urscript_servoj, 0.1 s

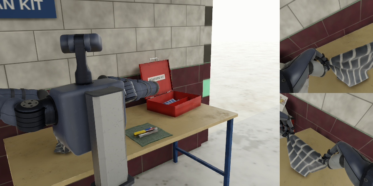R joints 62 70 -55 138 59 -66 66, 455 -178 265, 9 31 -95, 98 11 13, 0, tips 16 40 125, 22 49 125, 8 48 126, -13 47 121, -28 49 109. L joints 104 35 -105 130 46 -71 109, 475 27 239, 12 -26 -96, -99 3 -13, 0, tips 17 -45 122, 21 -59 126, 4 -56 124, -12 -52 122, -28 -54 109. Torso joints 731. Base. Camera -832 429 697, 74 -62 -25, -65 -76 -4
servoj([1.0845, 1.2155, -0.9525, 2.4006, 1.0348, -1.1587, 1.1553]) # right
rq_move(255) # right
set_thumb([0.016, 0.040, 0.125]) # right
set_index([0.022, 0.049, 0.125]) # right
set_middle([0.008, 0.048, 0.126]) # right
set_ring([-0.013, 0.047, 0.121]) # right
set_little([-0.028, 0.049, 0.109]) # right
servoj([1.8108, 0.6103, -1.8291, 2.2640, 0.8083, -1.2318, 1.9008]) # left
rq_move(255) # left
set_thumb([0.017, -0.045, 0.122]) # left
set_index([0.021, -0.059, 0.126]) # left
set_middle([0.004, -0.056, 0.124]) # left
set_ring([-0.012, -0.052, 0.122]) # left
set_little([-0.028, -0.054, 0.109]) # left
set_torso([0.731])
set_base([0.000, 0.000, 0.0000])

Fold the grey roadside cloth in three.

servoj([1.0620, 1.2334, -0.9600, 2.4196, 1.0241, -1.1467, 1.1655]) # right
set_thumb([0.019, 0.073, 0.108]) # right
set_index([0.019, 0.031, 0.117]) # right
set_middle([0.005, 0.039, 0.121]) # right
servoj([1.7970, 0.6071, -1.8333, 2.2873, 0.7959, -1.2469, 1.9190]) # left
set_thumb([0.019, -0.067, 0.111]) # left
set_index([0.020, -0.041, 0.118]) # left
set_middle([0.005, -0.049, 0.121]) # left
set_base([0.000, 0.000, -0.0001])
